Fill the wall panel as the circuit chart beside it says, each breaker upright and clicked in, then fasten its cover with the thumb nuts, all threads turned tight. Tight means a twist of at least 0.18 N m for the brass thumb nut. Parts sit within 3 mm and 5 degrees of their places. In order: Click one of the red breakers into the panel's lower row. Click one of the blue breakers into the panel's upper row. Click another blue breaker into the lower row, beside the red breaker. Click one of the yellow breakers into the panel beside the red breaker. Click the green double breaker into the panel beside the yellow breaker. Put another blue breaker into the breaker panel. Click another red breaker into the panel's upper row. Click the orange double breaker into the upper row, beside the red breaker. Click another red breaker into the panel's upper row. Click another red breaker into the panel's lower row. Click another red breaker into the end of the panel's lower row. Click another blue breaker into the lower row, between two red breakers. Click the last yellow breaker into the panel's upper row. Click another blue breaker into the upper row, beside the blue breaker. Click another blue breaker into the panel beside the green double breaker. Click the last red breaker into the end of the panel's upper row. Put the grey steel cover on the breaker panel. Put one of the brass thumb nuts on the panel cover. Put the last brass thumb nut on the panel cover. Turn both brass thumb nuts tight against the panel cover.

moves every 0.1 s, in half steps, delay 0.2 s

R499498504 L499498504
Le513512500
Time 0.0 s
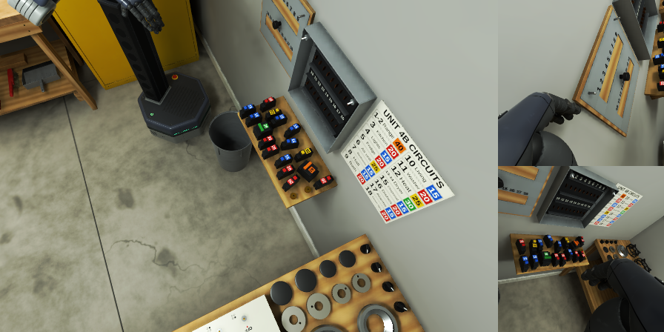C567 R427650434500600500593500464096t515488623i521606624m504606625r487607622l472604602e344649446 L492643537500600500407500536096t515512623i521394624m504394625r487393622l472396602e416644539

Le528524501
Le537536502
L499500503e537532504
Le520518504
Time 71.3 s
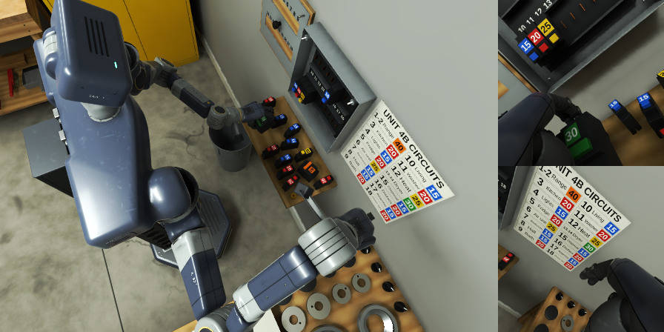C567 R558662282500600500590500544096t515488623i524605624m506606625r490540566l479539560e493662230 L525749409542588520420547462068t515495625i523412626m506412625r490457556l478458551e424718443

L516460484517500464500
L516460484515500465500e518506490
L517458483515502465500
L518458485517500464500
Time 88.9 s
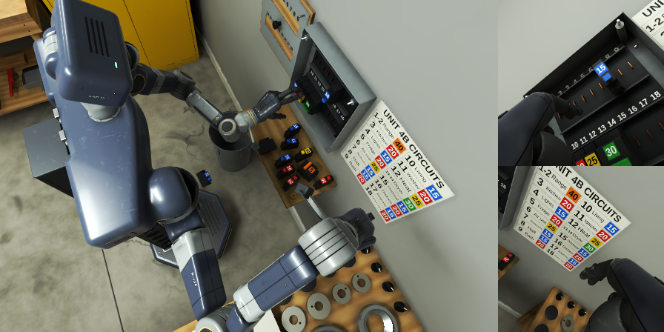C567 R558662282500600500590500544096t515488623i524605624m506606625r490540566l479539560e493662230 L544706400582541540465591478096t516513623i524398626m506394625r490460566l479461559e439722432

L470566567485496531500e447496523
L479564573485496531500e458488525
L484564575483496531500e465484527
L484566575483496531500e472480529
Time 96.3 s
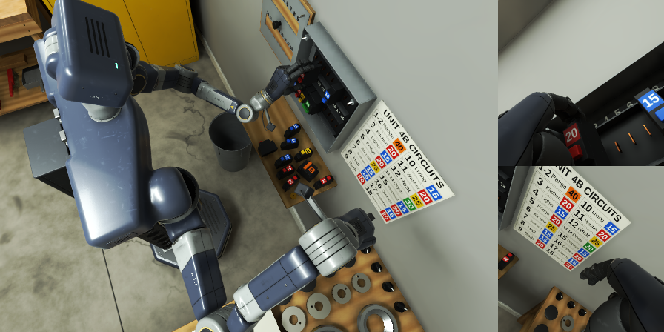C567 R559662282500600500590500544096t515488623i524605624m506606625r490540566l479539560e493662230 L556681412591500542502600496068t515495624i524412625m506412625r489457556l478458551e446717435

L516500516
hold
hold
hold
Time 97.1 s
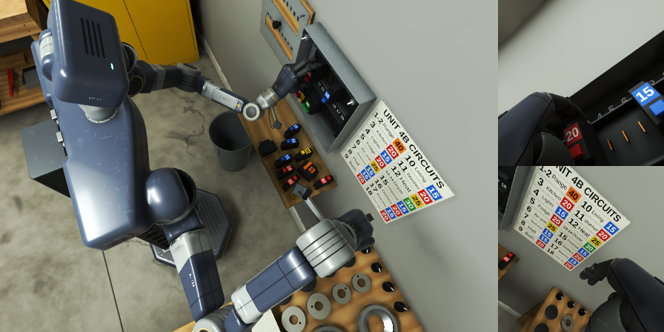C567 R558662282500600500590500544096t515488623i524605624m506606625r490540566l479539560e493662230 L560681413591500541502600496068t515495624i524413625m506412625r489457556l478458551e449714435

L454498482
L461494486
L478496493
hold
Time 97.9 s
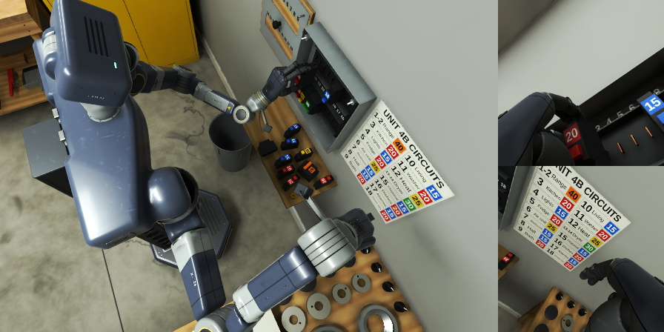C567 R558662282500600500590500544096t515488623i524605624m506606625r490540566l479539560e493662230 L552681410591500542502600496068t515495624i524412625m506412625r489457556l478458551e443718435

L492496501
hold
hold
L496498501
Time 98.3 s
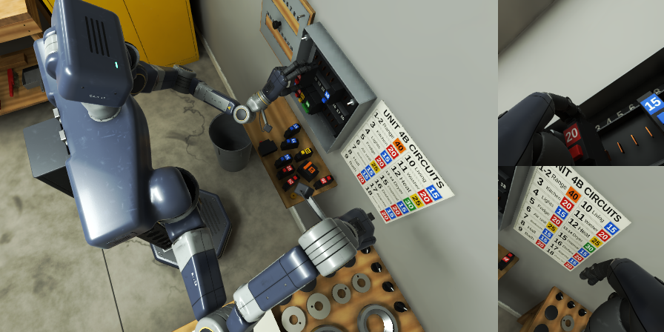C567 R558662282500600500590500544096t515488623i524605624m506606625r490540566l479539560e493662230 L552681410591500542502600496068t515495624i524412625m506412625r489457556l478458551e443718435

hold
hold
L506498504503500501500
L513496508505502502500
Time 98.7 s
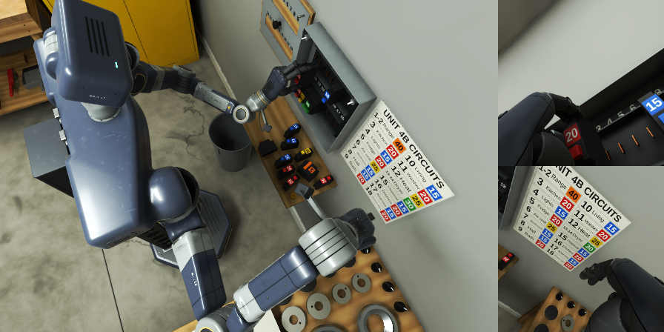C567 R558662282500600500590500544096t515488623i524605624m506606625r490540566l479539560e493662230 L552681410591500542502600496068t515495624i524412625m506412625r489457556l478458551e443718435

L509496507
L504498505
L516498509
L531498517
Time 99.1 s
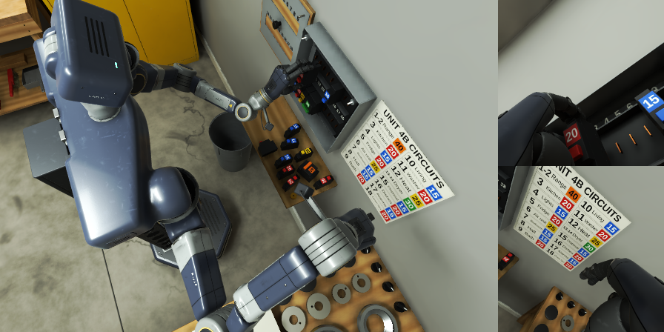C567 R558662282500600500590500544096t515488623i524605624m506606625r490540566l479539560e493662230 L554681411591500541501600499068t515495624i524412625m506412625r489457556l478458551e444716436

L534498520
L529498517
L514498510
hold
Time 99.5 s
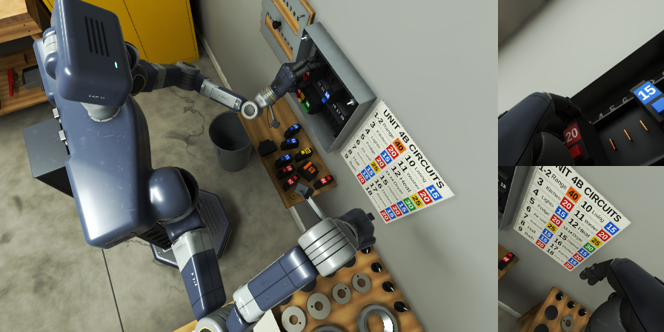C567 R558662282500600500590500544096t515488623i524605624m506606625r490540566l479539560e493662230 L561681414591500541501600499068t515495624i524412625m506412625r489457556l478458551e448714436

L501498504
hold
L504498505
L512498511
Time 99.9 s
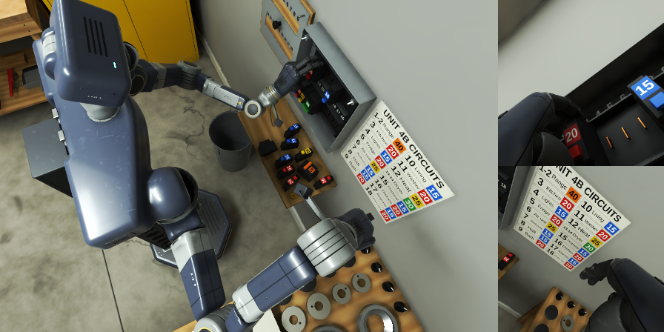C567 R558662282500600500590500544096t515488623i524605624m506606625r490540566l479539560e493662230 L562681415591500541501600498068t514495624i524413625m506412625r489457556l478458551e449713436

L520498516
L523498517
L523498517
hold
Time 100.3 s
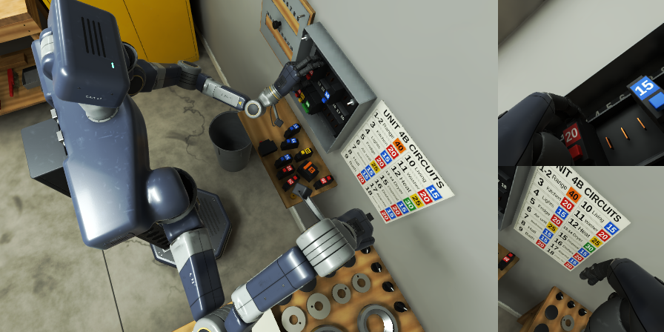C567 R557662282500600500590500544096t515488623i524605624m506606625r490540566l479539560e493662230 L563681415592500540501600498068t514496624i524413625m506413625r489457556l478458551e450713436

L519498517
L503498508
L487498498
L485498494
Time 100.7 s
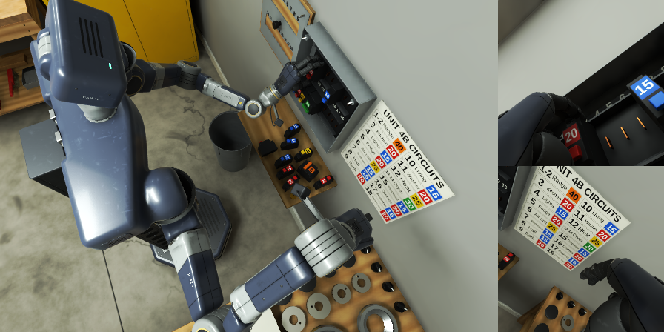C567 R557662282500600500590500544096t515488623i524605624m506606625r490540566l479539560e493662230 L563681415592500540501600498068t514496624i524413625m506413624r489457556l478458551e450713436

hold
L486498496
hold
hold
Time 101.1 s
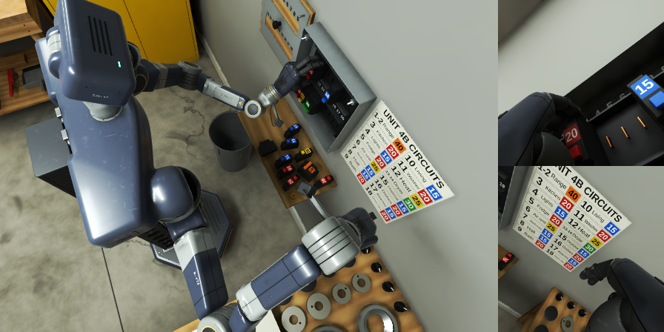C567 R559663282499600500590500544096t515488623i524605624m506606625r490540566l479539560e493662230 L562681415591500541501600498068t514495624i524413625m506412625r489457556l478458551e449714436

L488498496500500500500
hold
Lt505445485i498526497m500525494
L489498498t501480499i499509500m500509499
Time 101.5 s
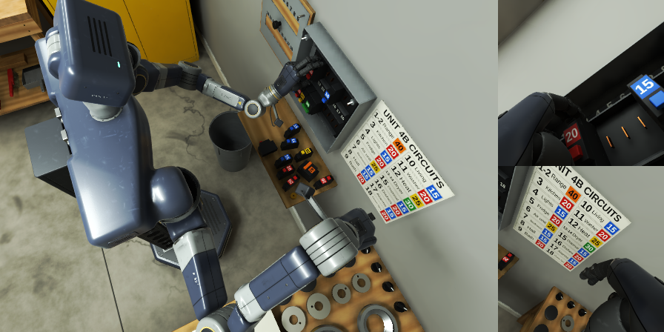C567 R559663282500600500590500544096t515488623i524605624m506606625r490540566l479539560e493662229 L562681415591500541500600498068t514495624i524413625m506412625r489457556l478458551e449714436

L490498497t500501500i500499500m500499500
Lt500502500i500498500m499498500
L488498496t500503499i500497500m500497500
L478498493t500503499i500496500m500496500e493502505
L469500490t501511498i500489500m500489500r500502504l501502503
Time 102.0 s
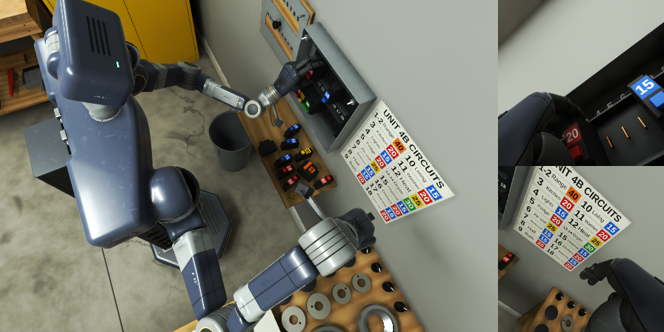C567 R558662282500600500590500544096t515488623i524605624m506606625r490540566l479539560e493662229 L562681415591500541501600499073t514498624i524411625m506410625r489457556l478458551e449714436

L453502480499500503500t501516498i500486499m500485500r500501503l500501503
L440504472500500506500r500502507l501502505
L445512468498504513500t500505500r500501504l500501503
L456520471495506523500l500500502
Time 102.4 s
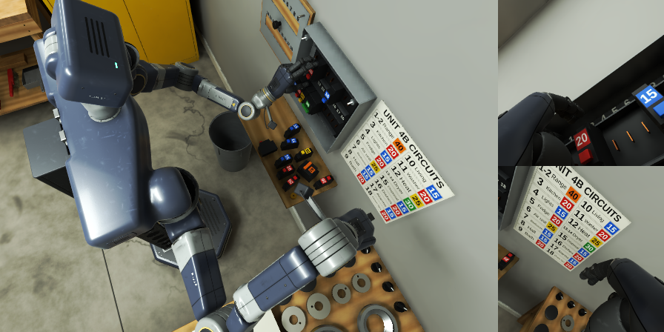C567 R558662282500600500590500544096t515488623i524605624m506606625r490540566l479539560e493662230 L555681412591501541500600498094t515508623i524399625m506400625r490458558l478460553e444716436

L467526471493508530500t500498501r500500502l500500502
L473530471492508532500t500498501r500500502e476514491
L476532472493508534500e483510495
L475532471493508534500r500500502l501500501e488506496
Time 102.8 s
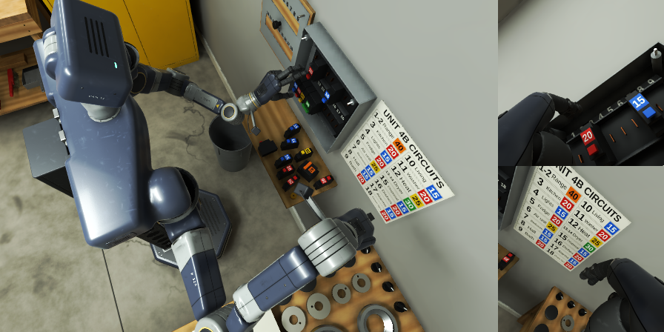C567 R558662282500600500590500544096t515488623i524605624m506606625r490540566l479539560e493662230 L546686405591517537483599496096t515514622i524395624m506394625r490459563l478460557e435722434

L475530471493508534500l501500501
L475530471493508534500
L476532472493508534500r500501501l500500501
L478532472493510534500
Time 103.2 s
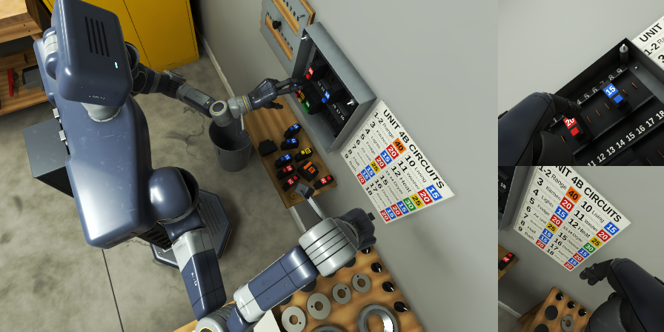C567 R558662282500600500590500544096t515488623i524605624m506606625r490540566l479539560e493662230 L541694398586542530458591492096t515512623i524395624m506394625r490459565l478460558e432723433

L478532474493510534500
L480532473494508536500
L482532472494508536500e535484505
L482532472493508534500e535482505
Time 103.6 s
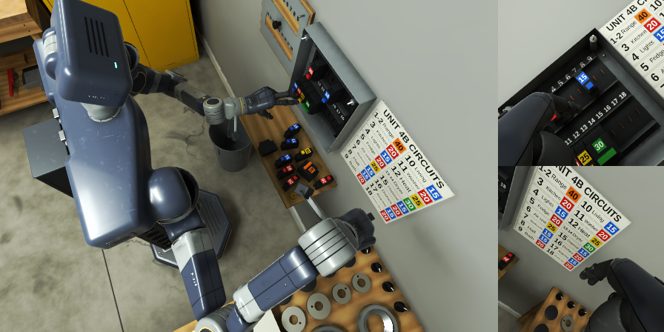C567 R558662282500600500590500544096t515488623i524605624m506606625r490540566l479539560e493662230 L536702391573564522436576491096t515512623i524395624m506394625r490460566l478460559e435723433

L483532476493508534500e535484503
L485532476493508534500e535486498
L485534476493508534500e535486496
L485534476493508534500
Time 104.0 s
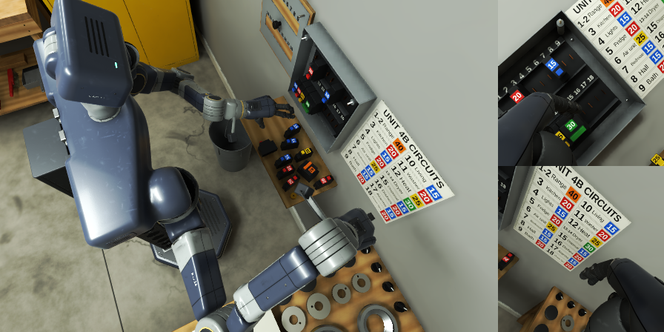C567 R558663282500600500590500544096t515488623i524605624m506606625r490540566l479539560e493662230 L532710385555583514417556493096t515512623i524395624m506393625r490460566l478460559e442719434

L487534475493508534500
L487534475493508534500
L485534476493508534500
L486530477494508532500
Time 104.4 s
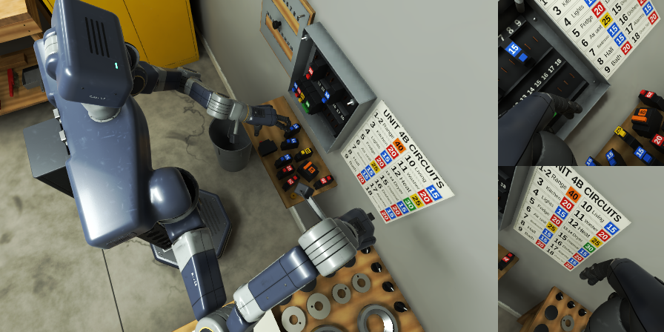C567 R558662282500600500590500544096t515488623i524605624m506606625r490540566l479539560e493662230 L529719379531595507405532496096t515512623i524395624m506393625r490460566l478460559e449717432

L490522482495506523500
L492514490495504517500
L494506496
hold
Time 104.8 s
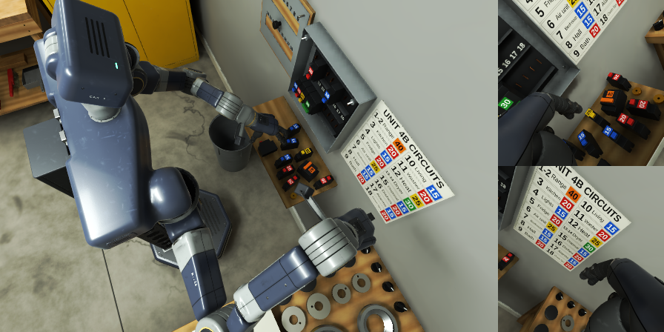C567 R558662282500600500590500544096t515488623i524605624m506606625r490540566l479539560e493662230 L526726373509600501400509500096t515512623i524395624m506393625r490460566l478460559e454715430

hold
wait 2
L499500503
L501502502
hold
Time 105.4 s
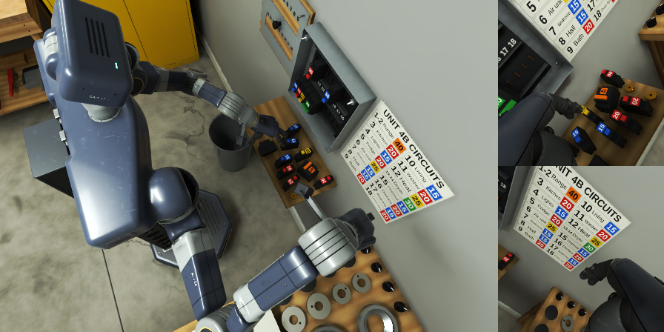C567 R558662282500600500590500544096t515488623i524605624m506606625r490540566l479539560e493662230 L525727373506600500400506501096t515512623i524395624m506393625r490460566l478460559e455715429

hold
hold
L508504497501506497500
L519514493502514495500e500494506
L533524486504522492500
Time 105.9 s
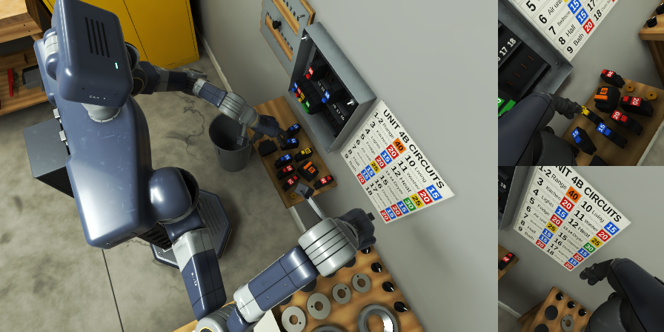C567 R558662282500600500590500544096t515488623i524605624m506606625r490540566l479539560e493662230 L526727373505600500400505501096t515512623i524395624m506393625r490460566l478460559e455715429

L545532482505528490500
L550536480504534488500
L552538480504536486500
L552538480504534486500
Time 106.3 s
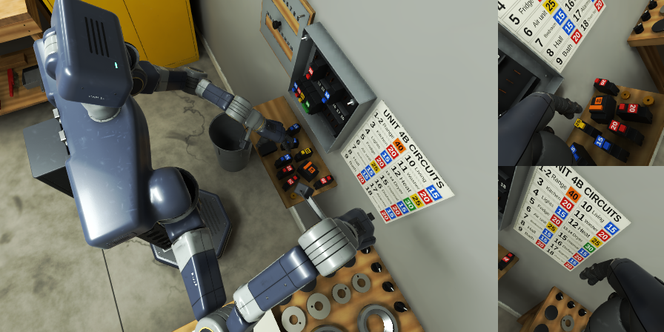C567 R558662282500600500590500544096t515488623i524605624m506606625r490540566l479539560e493662230 L533732370511599502402510517096t515512623i524395624m506393625r490460566l478460559e455714430

L552538478504534486500
L552540478504536488500
L552538478504536488500e530474496
L552536478504534486500e534472495
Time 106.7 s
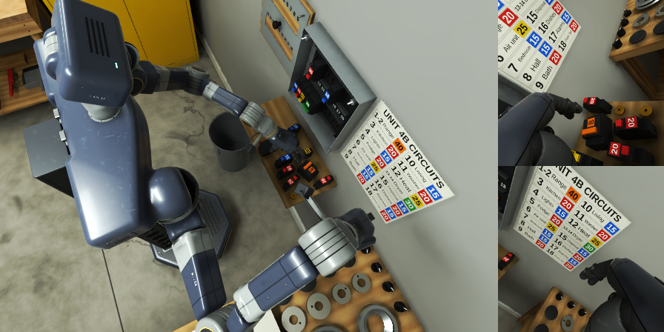C567 R558662282500600500590500544096t515488623i524605624m506606625r490540566l479539560e493662230 L546741365520598501411518542096t515512623i524395624m506393625r490460566l478460559e457713429

L551534482504532486500
L540526486502526489500
L525516491502518493500
L509508495501508496500
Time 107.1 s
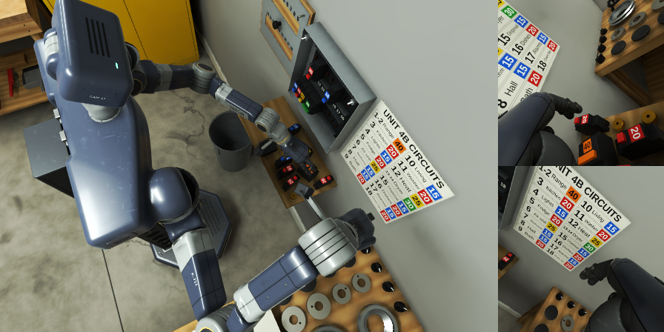C567 R558663282500600500590500544096t515488623i524605624m506606625r490540566l479539560e493662230 L558749360528596499427522565096t515512623i524395624m506393625r490460566l478460559e465707428

hold
hold
hold
hold
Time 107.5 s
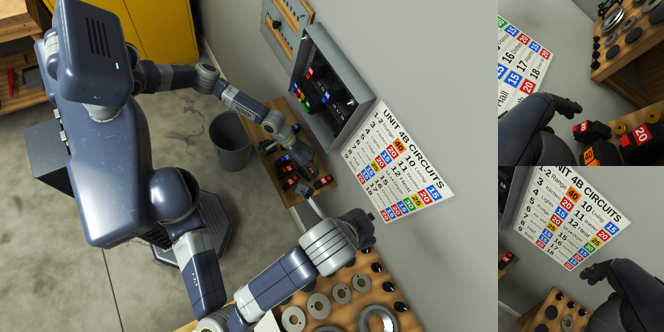C567 R558662282500600500590500544096t515488623i524605624m506606625r490540566l479539560e493662230 L562752359531595497433524570096t515512623i524395624m506393625r490460566l478460559e467705426

hold
L521520512499502503500t500495501i500505501m500505500
L543544521499502504500
L548558522500502506500i500506500m500505500
L538562517498502507500t500495500i500504500m500505500
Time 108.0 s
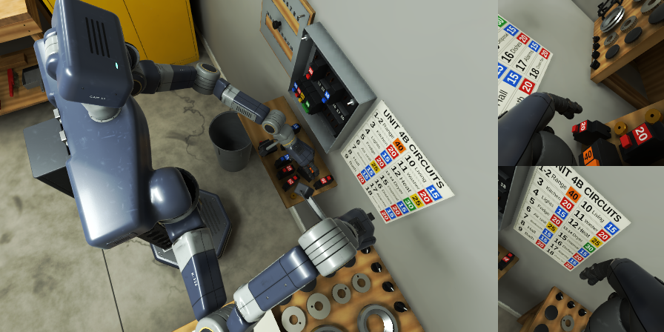C567 R558662282500600500590500544096t515488623i524605624m506606625r490540566l479539560e493662230 L564754360530595497433524571096t515511623i524396625m506394625r490460566l478460559e468705425

L521556512498502507500t500493501m500503500
L505548507501502508500t501475502i499511502m500512500r500499498l501500498
L499530503501500508500t500493501i500504500m500503500r500499500l501500500
L496512501t500504499i500499499m501500500
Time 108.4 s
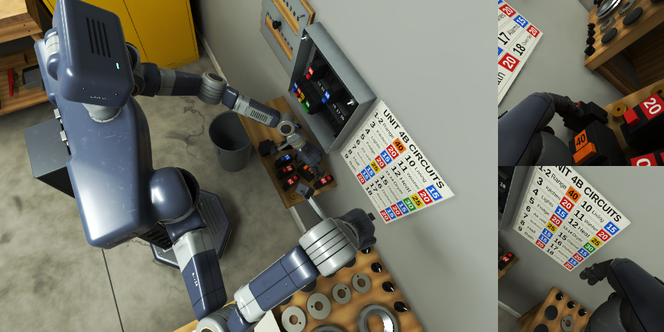C567 R559663282500600500590500544096t515488623i524605624m506606625r490540566l479539560e493662230 L573767363524597495433520571087t515504624i524402625m506401625r490460566l478460559e474705414

L496504501t500510498i500496499r500500501
Lm500498500
L498498501500500500500t500503500
hold
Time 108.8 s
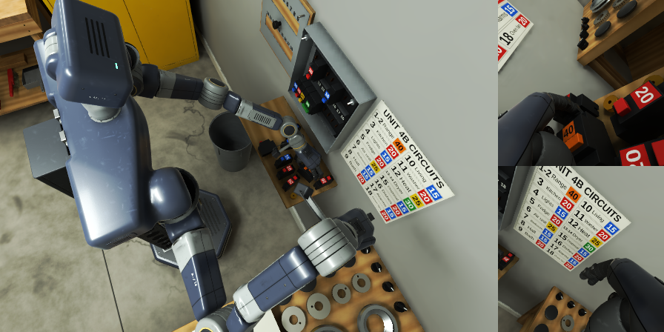C567 R558662282500600500590500544096t515488623i524605624m506606625r490540566l479539560e493662230 L572772363521598496432517572082t515501625i524404625m507404625r490459566l479460559e475705409

hold
hold
hold
L494496502
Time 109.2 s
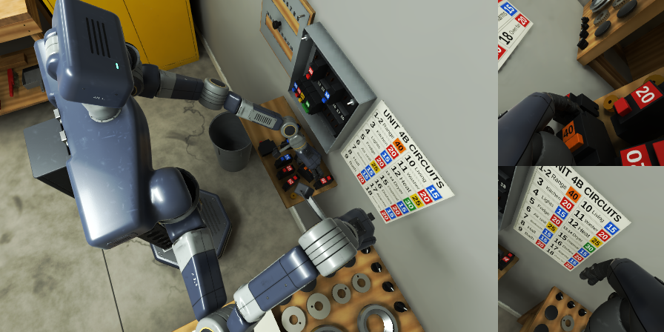C567 R558662282500600500590500544096t515488623i524605624m506606625r490540566l479539560e493662230 L573772363521598496432517572086t515504625i524403625m506403625r490459566l479460559e475705409

hold
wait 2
Lt500497500i500505500m500504500
Lt500489500i500512500m500512500
hold
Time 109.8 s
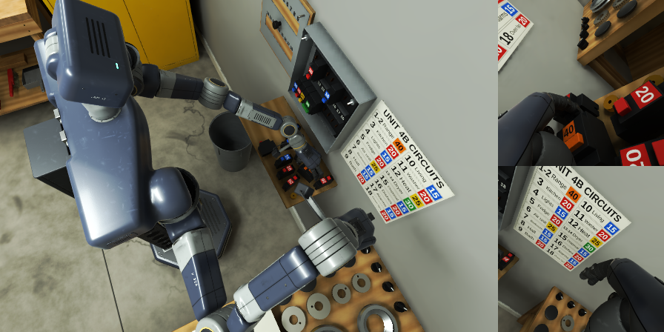C567 R558662282500600500590500544096t515488623i524605624m506606625r490540566l479539560e493662230 L572772363521598496432517572086t515504625i524403625m506403625r490459566l479460559e475705409

Lt500496501i500502501m500501500
Lt501474500i499509501m500509499r500500498l500500499
Lt504448491i498522499m500521496r500500497l500500497
Lt506435480i498533496m499531493
